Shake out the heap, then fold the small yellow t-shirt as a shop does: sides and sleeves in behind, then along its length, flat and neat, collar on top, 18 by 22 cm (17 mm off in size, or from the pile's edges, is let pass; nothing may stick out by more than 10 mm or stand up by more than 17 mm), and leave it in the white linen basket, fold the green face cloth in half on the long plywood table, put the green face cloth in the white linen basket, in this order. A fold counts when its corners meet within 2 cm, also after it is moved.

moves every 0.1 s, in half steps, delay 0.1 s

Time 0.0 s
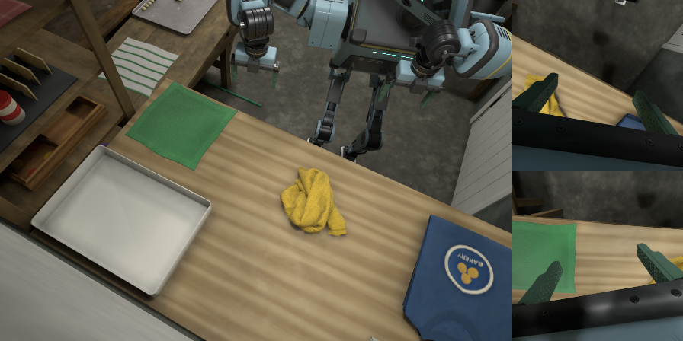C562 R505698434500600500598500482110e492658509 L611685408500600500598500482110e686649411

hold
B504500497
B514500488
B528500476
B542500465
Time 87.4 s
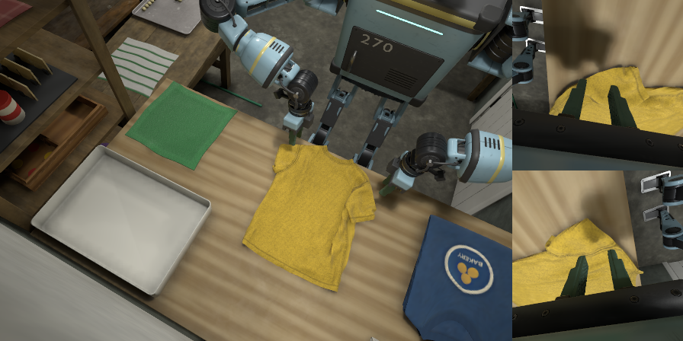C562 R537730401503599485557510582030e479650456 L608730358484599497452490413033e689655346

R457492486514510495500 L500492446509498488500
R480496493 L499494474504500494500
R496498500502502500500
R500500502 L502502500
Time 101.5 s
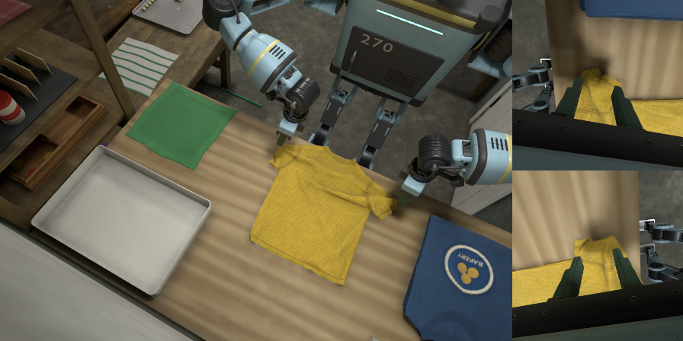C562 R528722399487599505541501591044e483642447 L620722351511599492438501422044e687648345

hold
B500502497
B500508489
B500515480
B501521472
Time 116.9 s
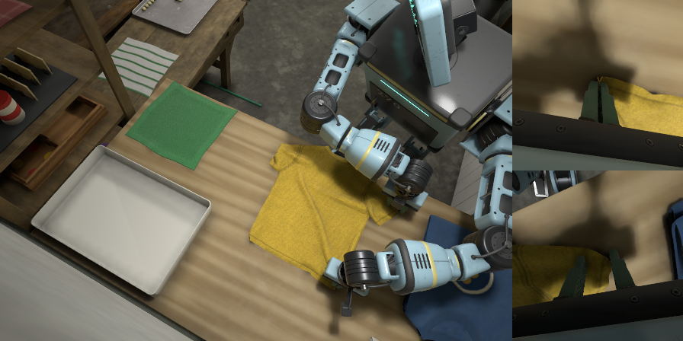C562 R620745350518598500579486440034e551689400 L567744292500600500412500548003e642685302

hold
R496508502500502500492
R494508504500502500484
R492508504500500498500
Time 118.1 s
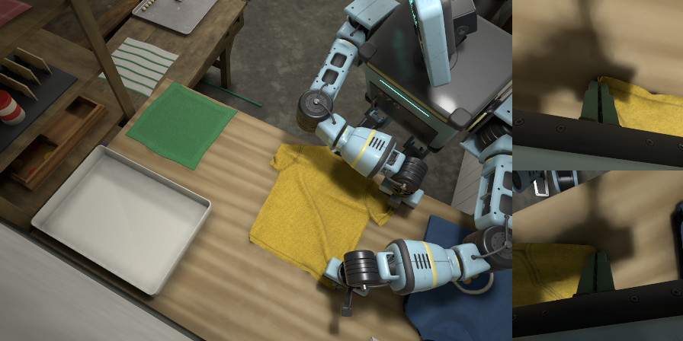C562 R618746352518598499579485440002e548690401 L567744292500600500412500548003e643685302

R496504502
hold
hold
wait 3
R490480506498500498500 L496492500494500496500
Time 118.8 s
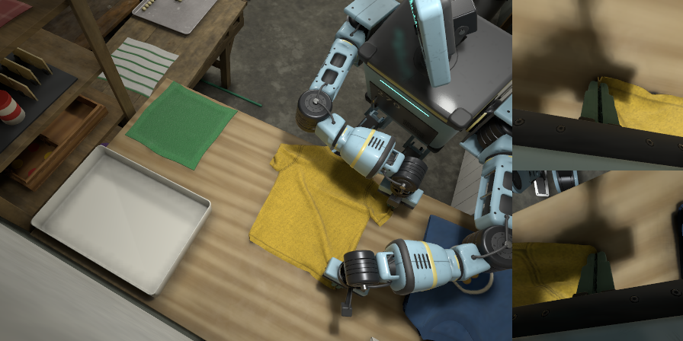C562 R617746352518598499579485440002e548690402 L567744292500600500412500548003e643685302

R482456511494498494500 L494484502490500492500
R477440513490498490500 L490480506488500491500
R473438515490498490500 L490482506488498491500
R463442520492496490500 L488482507488498491500
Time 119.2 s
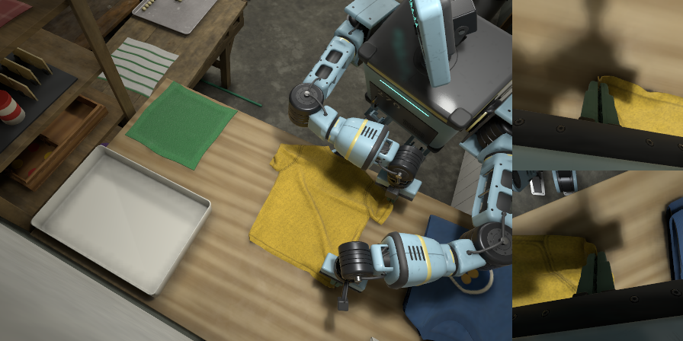C562 R613736354523597494578478442002e542688405 L565741293505600493412508547003e639683304

R453450524492496490500 L482484509488500491500
R441460529492498490500e436490555 L478488511488500491500
R433470533492498490500 L477490513490498490500
R430482537492496490500 L475494513490498490500
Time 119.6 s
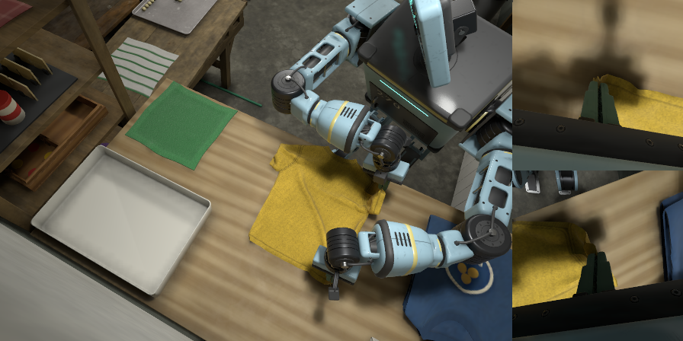C562 R602726360529595488578469445002e530685414 L561738295512598484413518545003e632680307

R428492537492496490500 L473498513488500491500
R426496537492496490500 L473500515488500491500
R426500537492496490500 L475500513488498491500
R428510537492498490500 L475504513488498491500
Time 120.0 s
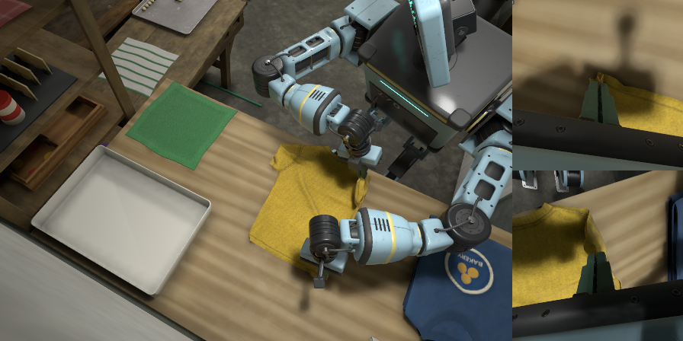C562 R586724368537591482577460450002e517688432 L556737298519595476414528543003e623680313

R432522535492498490500e466526592 L477508513488498491500
R439530531492496490500e474528587 L478512511488498491500
R451532524492496490500e483528575 L482512509490498492500
R471522513 L490508506
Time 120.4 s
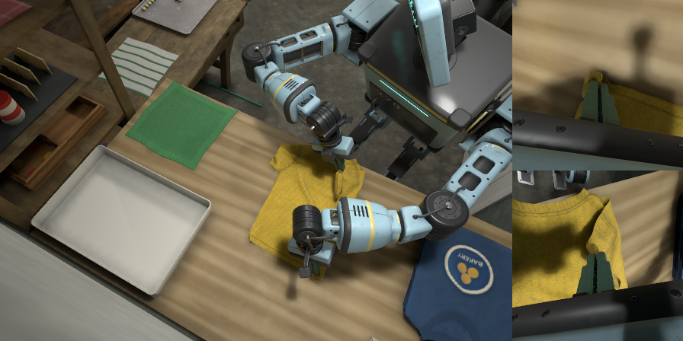C562 R572729376543587477575451455002e510694451 L551739300526591468415537538003e614680321

R490508504498500498500 L496502502498500498500
hold
hold
hold
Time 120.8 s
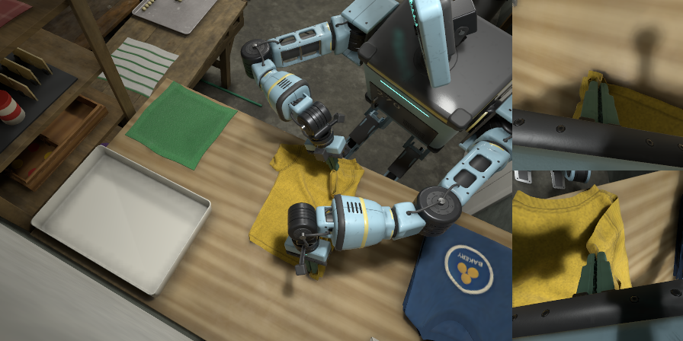C562 R570731377545586476574449456002e509696457 L550740301527590467416539538003e611681324

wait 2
R490522504496498494500 L498508502496498496500
R480544509494496490500 L494514502490498492500
R474554511491496488500 L490518506488498491500
R478548509492498490500 L490516504488498493500
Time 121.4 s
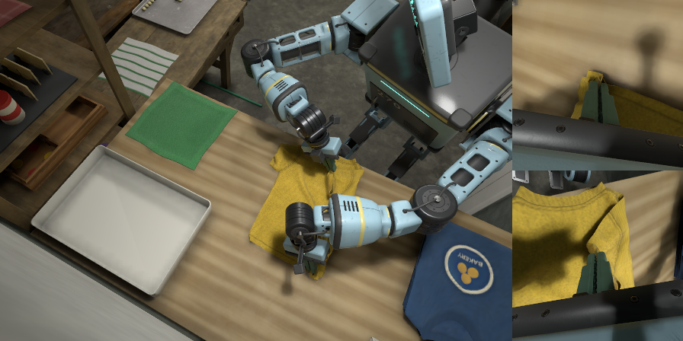C562 R568736378548584475573446458002e509700461 L549741301530589464417542535003e609683326

R488530507 L496510502494498494500
R496510502498500498500
L500500500500500500500
L500502500
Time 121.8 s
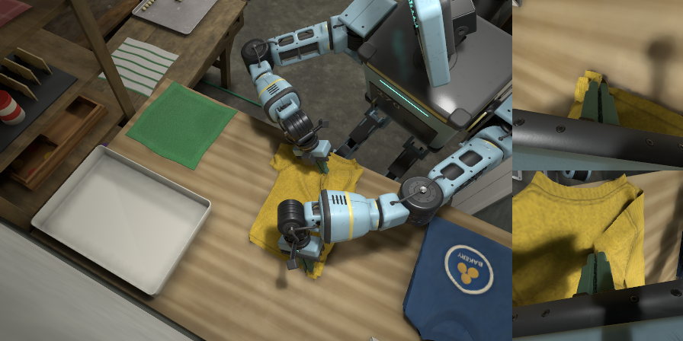C562 R565743380552581472571441461002e510705467 L548743302534585460418548532003e605685331

hold
R500500500500500500512 L500502500500500500511
R498498500 L498500500
R496498502 L494496502
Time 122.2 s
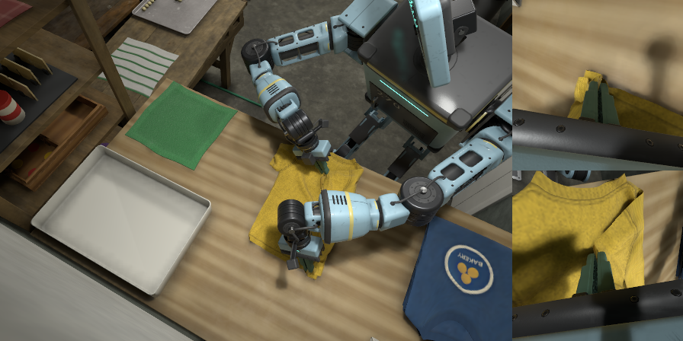C562 R565743380552581472571441461009e510705467 L548743302534585460418547532008e605685331

R488498507502500504500 L488498507500500504500
R478498511504500510500 L480498511500502508500
R473500513507500512500 L477498515501504512500
R471500515507500512511 L475498517501504514506
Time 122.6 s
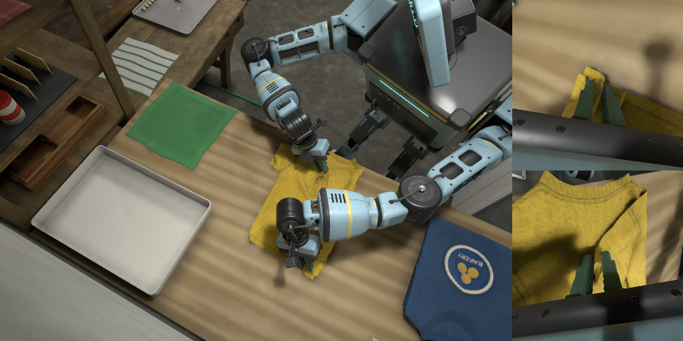C562 R562742381549583473573444461014e509703468 L546743303531586460417545533014e604684332

R473492517509500518500 L479490515503506516500e513480481
R479478519511500522514 L483476515507512520504
R487468519513500525500 L491464512509518522500
R493462518513500525500e493452474 L493462512509518522500
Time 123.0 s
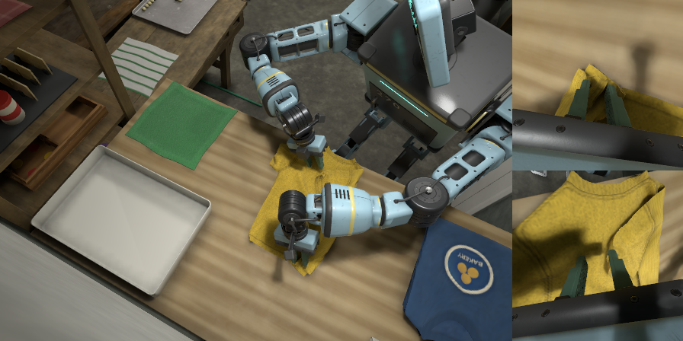C562 R557740385539590479579455457036e508698468 L541740306518590461414534538024e607681328

R495472514509500518500 L494472510507514516500
R496488506504500508500 L498488506
hold
hold
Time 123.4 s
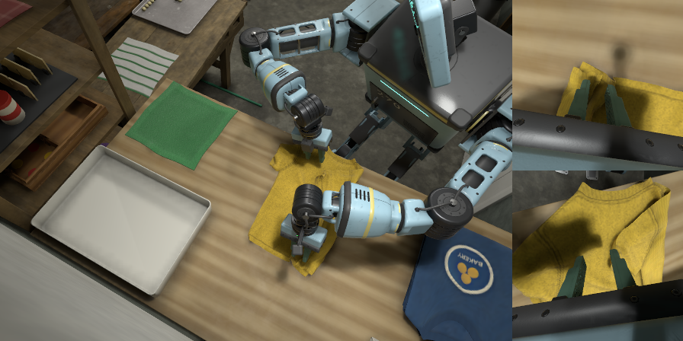C562 R556734387527595485583469455036e507692464 L540735309504593464415523548024e614677321

R500504510504500510506 L519510487510498510490
R501506522511500520513 L537520478521496517483
R503508528513498523500 L543526474525494521500
R501510530513500525506 L535528480525496519500
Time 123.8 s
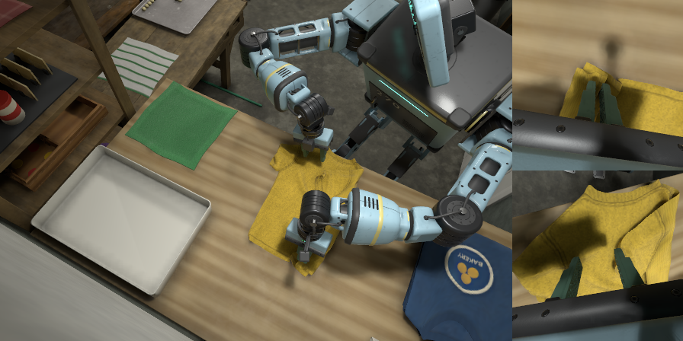C562 R556735390520597488585477453049e507690462 L544736306499596470414514548003e621678315

R499512530513500525500 L522530489517498511500
R499512526513500523500 L510532498
R501516520509500514500 L502526500
R503518514 L502522498
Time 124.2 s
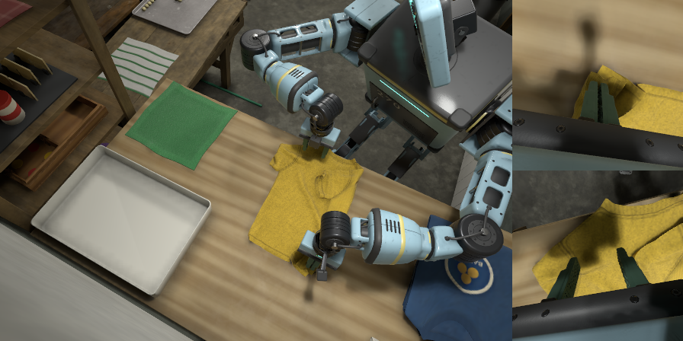C562 R556737396502600498588497452055e507688457 L549743304490598482412500548003e630683308

R500518510 L506512496
R500516508 L512506493
R502512504 L517506487
L519506485
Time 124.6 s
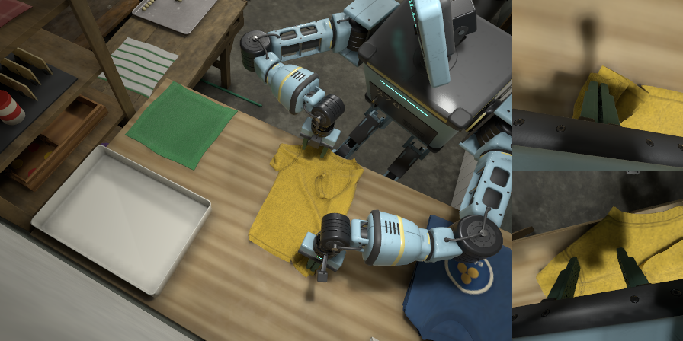C562 R556741398501600500588499452055e507689458 L550745303490598482412500548003e632684308

R500500500 L517506487
L514504491500500500505
L508494494
L504482496500500500504e502482498
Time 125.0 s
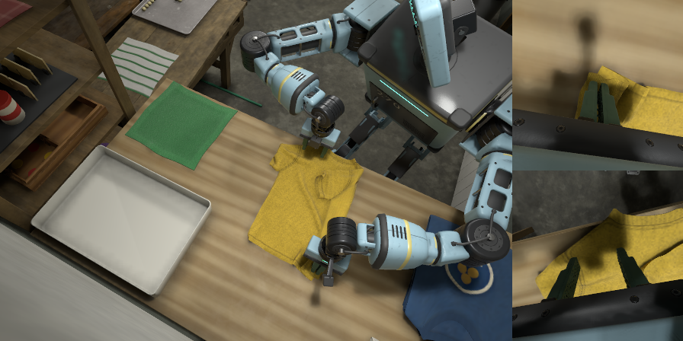C562 R556741398501600500588499452055e507690458 L553745301490598482412500548006e635685306

L502468498
L500464500
L500478502
hold
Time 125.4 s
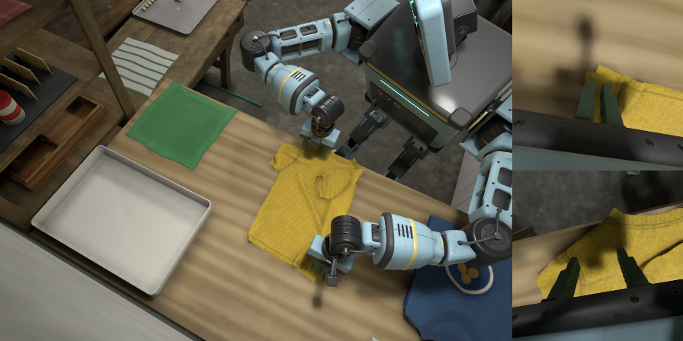C562 R556741398501600500588499452055e507689458 L554739300490598482412500548010e636681305

hold
hold
R510488465500510500483 L482498509496502500505
R519476431500520500465 L465494520492504502510
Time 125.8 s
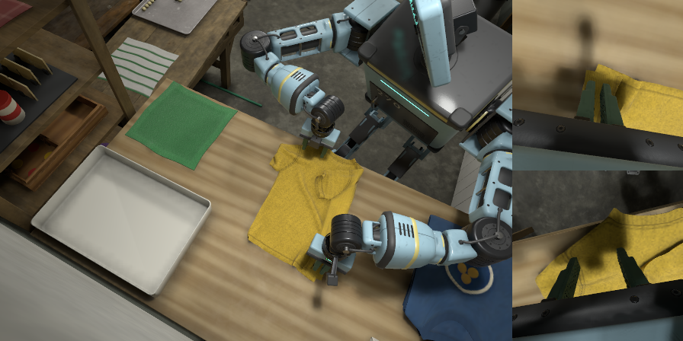C562 R557741398501600500587499452055e507689458 L553738301490598482412500548010e636680305

R522472415500522502500e524482413 L451490526490504502500
R522478419500522502477e526482421 L445490528490504502505
R519490433500524500500e525490437 L442488535490504504500
R512504449498524500495 L440488535492504504505
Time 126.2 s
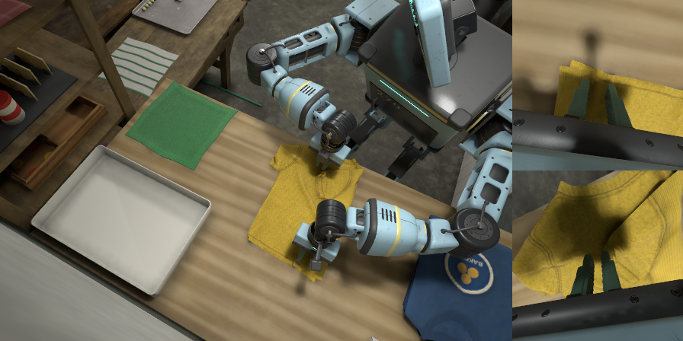C562 R561736380500600500578500438012e512687442 L543736307488596475414502551025e627680310

R506514464498524500500 L440492535492504504500
R505518476500522500500 L440494535490506504500
R500522494500512500500 L442500535492506504500
R496526510 L442506537496506504500
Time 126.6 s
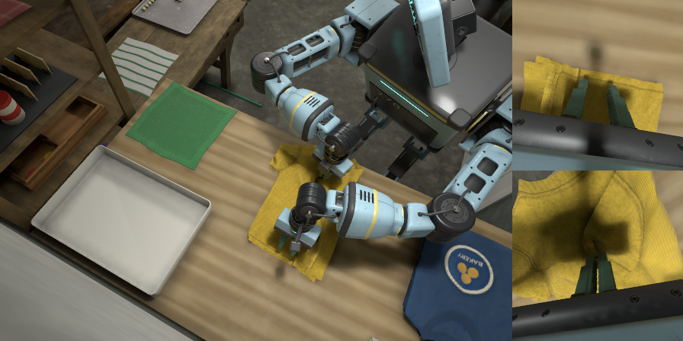C562 R563739373500600500567500426005e515688434 L530735314484594470416502554030e616679319

R491528520 L440510541498508504500e454504552
R489528525500500500497 L438512541496508504500e453504560
R491522522 L442514539496508504500
R493516516500500498505 L446516538496508504503
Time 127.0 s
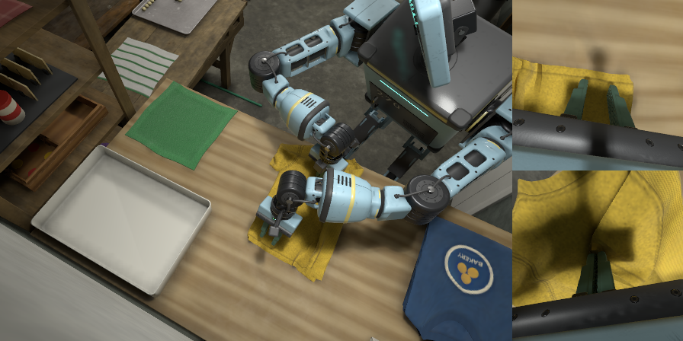C562 R561745378500600500566500425000e514691438 L517737322480593469418501558030e605680331

R496508510500500500507 L451512534496506504500
R498506506500500500500 L459508528498506504500
L477506515
L492504504498502502500
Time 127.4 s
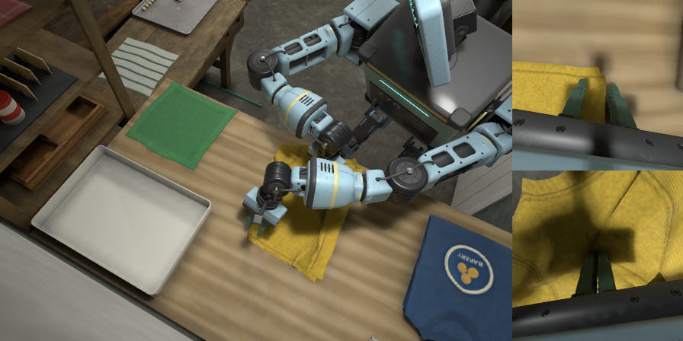C562 R560746379500600499566499425004e513692441 L507739329476592469421500562033e598683344

hold
L500500500
hold
hold
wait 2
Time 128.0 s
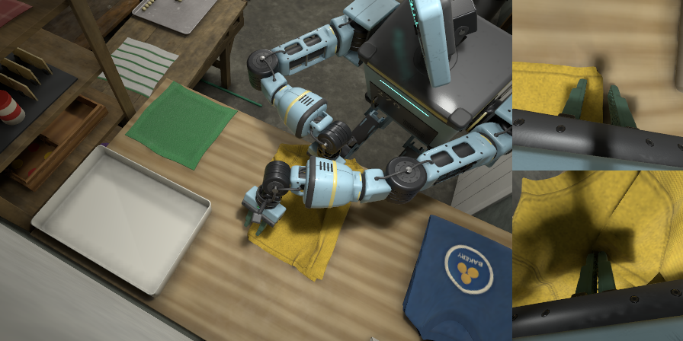C562 R560746379500600499566499425004e513692441 L507739329475591468422500562033e597684345

L498500498
hold
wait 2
L498508496
L498516492
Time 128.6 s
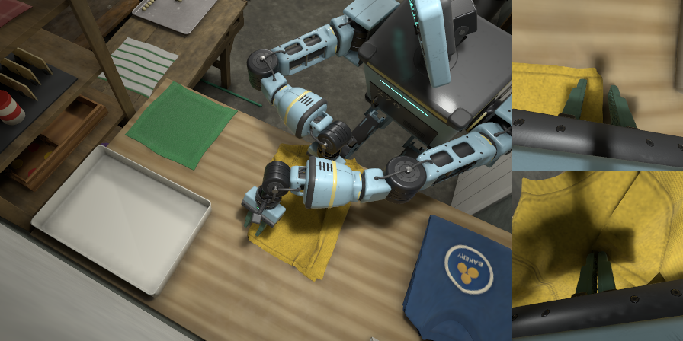C562 R560746379500600499566499425004e513692441 L507739329475591468422500562033e597684345

L498520492
L498520494
L498522498
L500520498
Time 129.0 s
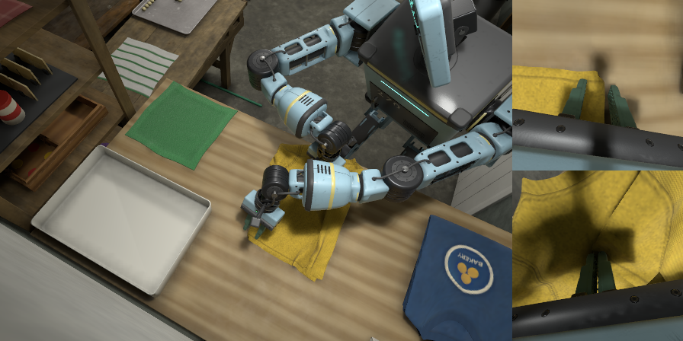C562 R560746379500600499566499425004e513692441 L506743328475591468422500562033e596686347

hold
L500508498
hold
hold
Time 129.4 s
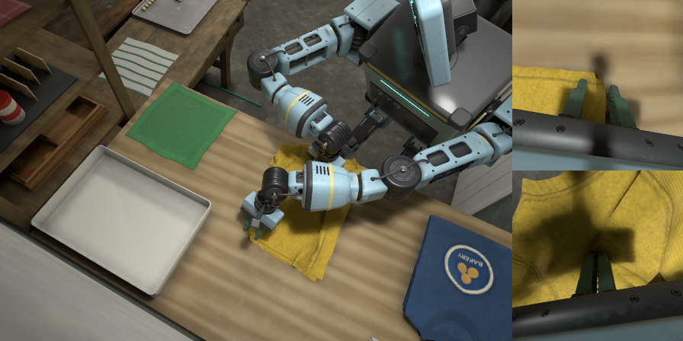C562 R560746379500600499566499425004e513692441 L506745328475591468422500562033e596687348

hold
L502508498502500500491
L506506496502500500483
L506506494
L506506496502500500495
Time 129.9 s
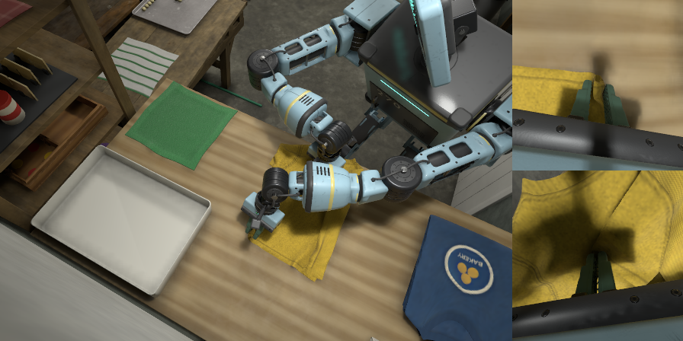C562 R560746379500600499566499425004e513692441 L507745327475591468422500562016e597687346

L506506496
L506506496500500500497
L506506496
L504506496500500500495
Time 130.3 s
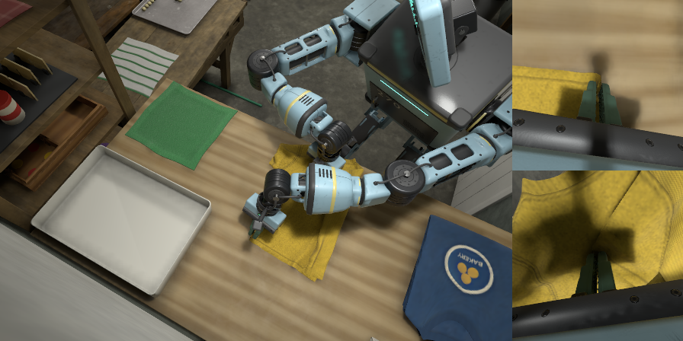C562 R560746379500600499566499425004e513692441 L508745326475591468422500562007e598687344

L504506496
L504506496
L504504496
hold
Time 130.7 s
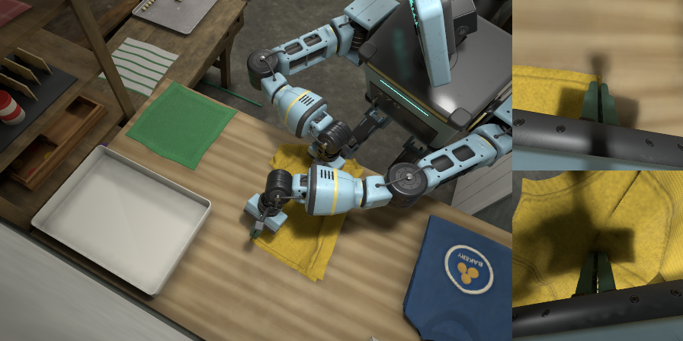C562 R560746379500600499566499425004e513692441 L508745326474591468422500562003e599687342

hold
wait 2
L498500498
L494498496
L490498496
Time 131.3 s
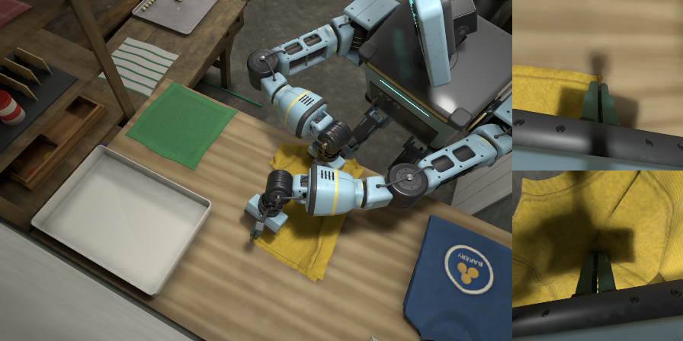C562 R560746379500600499566499425004e513692441 L508744326474591468422500562003e599687342

L490496498
hold
L498498498
hold
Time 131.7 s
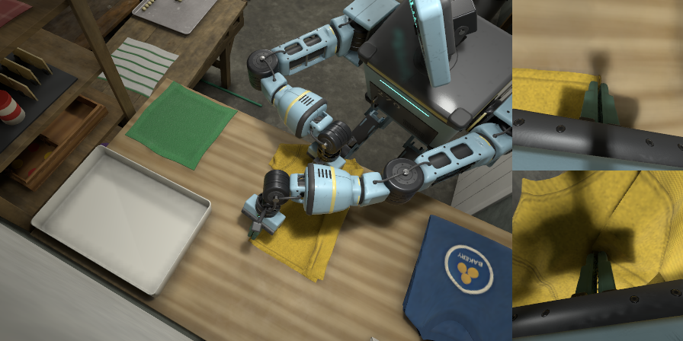C562 R560746379500600499566499425004e513692441 L507744325475591468422500562003e597686345

hold
hold
R498490504502500500505
R498474506502500500508
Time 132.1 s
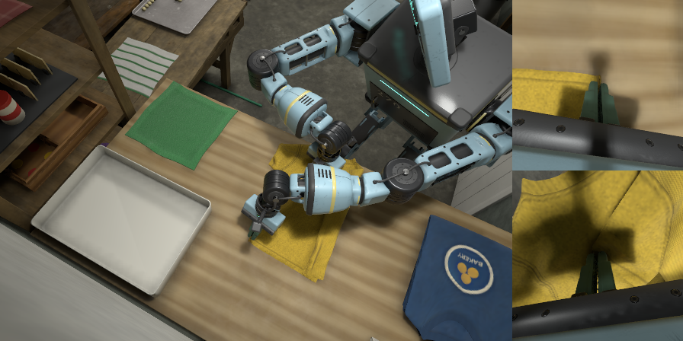C562 R560745379500600499566499425004e513692441 L507744325474591468422500562003e597686346

R496466506
R492468506500498500504
R485480513500492500500
R473490521500484500505
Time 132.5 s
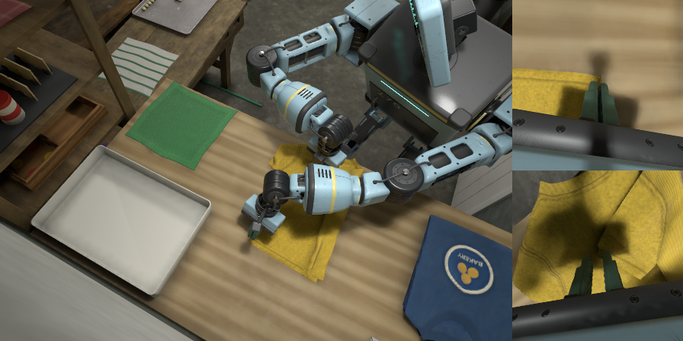C562 R559739381500600500567499426016e512689442 L507744325474591468422500562003e597686346

R457494530500478500500
R446494536500478500504
R436496543500478500500e479488571
R430498545500478500505e481486577
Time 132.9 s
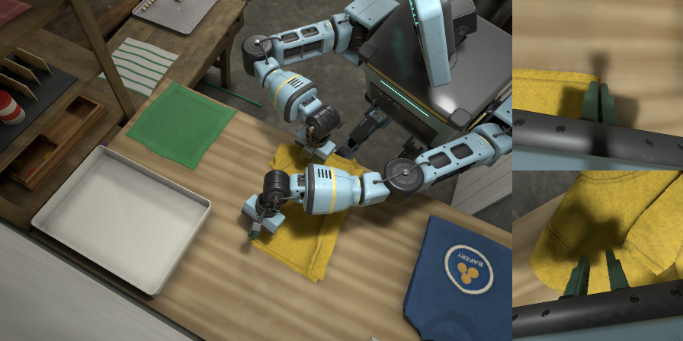C562 R549738388501600499578499437025e509688452 L507744325474591468422500562003e597686345

R428498545500480500500
R434496543500480500504
R444498539500478500500
R453500530500480502500
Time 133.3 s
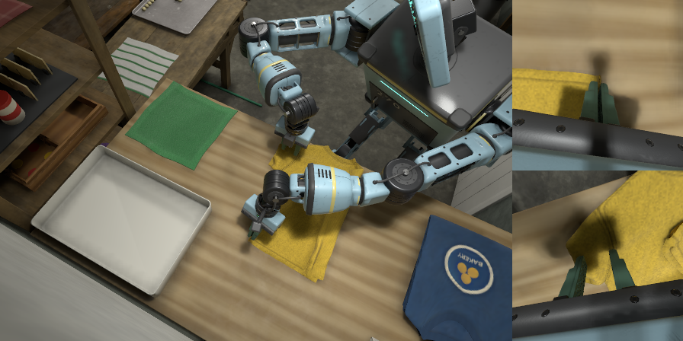C562 R534737398501600499587499450034e506685468 L506744325474591468422500562003e597687345

R473500517500488502500
hold
hold
hold
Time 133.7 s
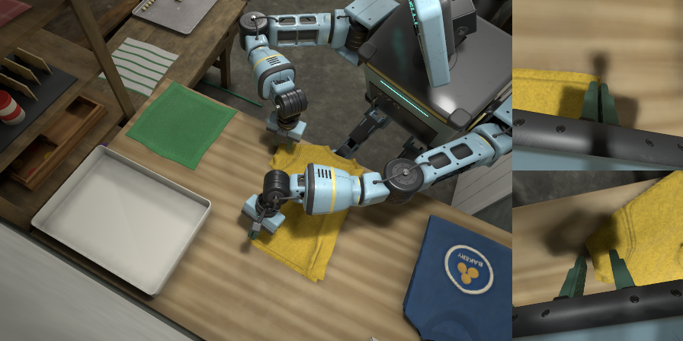C562 R530737401500600499590499457034e505685475 L507744325474591468422500562003e597687345

R498514502
R496526502500500500497
R496534502500500500497
R496534502
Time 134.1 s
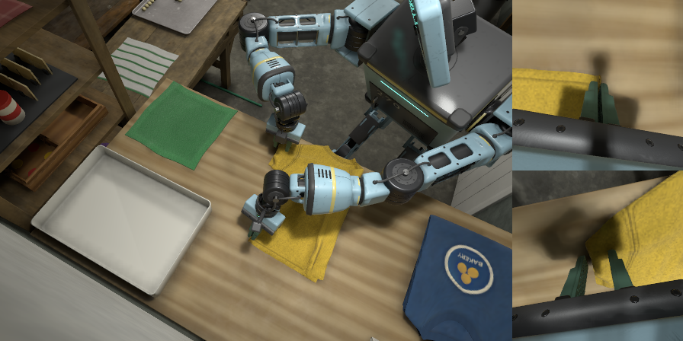C562 R529740402500600499590500457031e505687475 L507744325474591468422500562003e597687345

R500532502
R500526500
R500516500
hold
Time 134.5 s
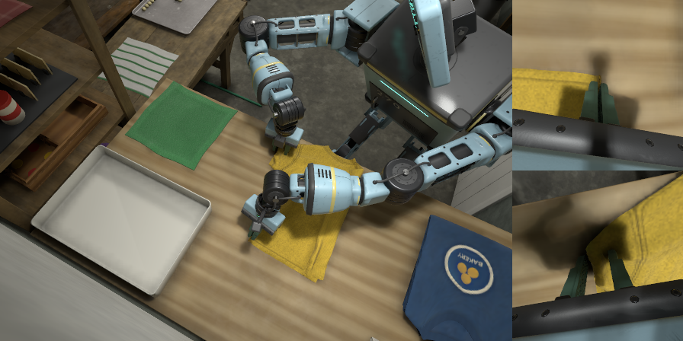C562 R529746402500600499590500457031e506690476 L507744325474591468422500562003e597687345

L498502500
R500508500502500500500
hold
hold
